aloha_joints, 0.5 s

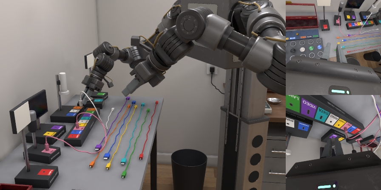R joints 27 41 -25 106 -68 -47 86, 571 -309 136, 58 16 -80, -30 95 -3, 12. L joints 61 60 -43 120 -70 -4 -89, 538 270 348, 46 -54 -71, -77 -64 0, 20. Torso joints 865. Base. Camera 832 1128 625, -35 -89 -31, -93 37 -2
[1.067, 1.050, -0.746, 2.088, -1.230, -0.073, -1.546, 0.18, 0.478, 0.721, -0.432, 1.848, -1.182, -0.817, 1.497, 0.11, 0.865, 0.000, 0.000, 0.000]

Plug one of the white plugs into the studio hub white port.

[1.066, 1.050, -0.746, 2.086, -1.229, -0.072, -1.548, 0.18, 0.384, 0.671, -0.457, 1.734, -0.945, -0.858, 1.349, 0.00, 0.865, 0.000, 0.000, 0.000]
